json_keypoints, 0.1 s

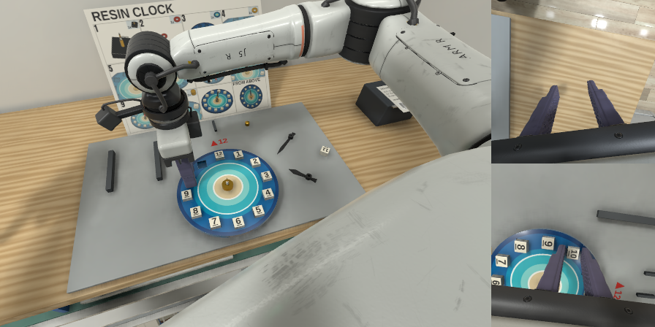R 451 -92 49, 0 0 -100, 96 -27 0, 28. L 505 316 127, 1 0 -100, -5 100 0, 50. Base. Head -32 52. Camera 134 -40 471, 52 -33 -79, -53 -85 0
{"right": {"points": [451.1, -91.8, 168.5, 428.1, -85.6, 48.5, 474.2, -98.7, 48.5]}, "left": {"points": [504.5, 316.1, 247.2, 503.2, 351.2, 127.2, 507.1, 281.1, 127.2]}, "base": [0.0, 0.0, 0.000], "head": [-0.557, 0.908]}

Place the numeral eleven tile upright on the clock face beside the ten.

{"right": {"points": [450.4, -95.5, 174.5, 424.6, -88.8, 54.5, 476.5, -103.1, 54.6]}, "left": {"points": [504.4, 316.1, 247.3, 503.2, 351.1, 127.3, 507.0, 281.0, 127.3]}}
